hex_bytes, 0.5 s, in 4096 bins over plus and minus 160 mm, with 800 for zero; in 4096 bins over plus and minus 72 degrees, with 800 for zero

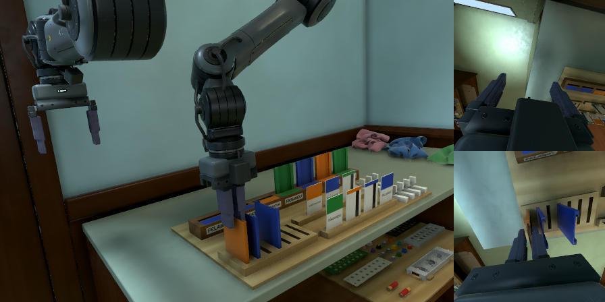R -11 245 572, 1 100 0, 82 -1 57, 15. L -340 90 677, 0 100 0, 82 0 57, 94. Base. Camera 349, -2 20 98, 100 9 0

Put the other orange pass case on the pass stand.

8017FC858800800800D79800800800800800800000800800800
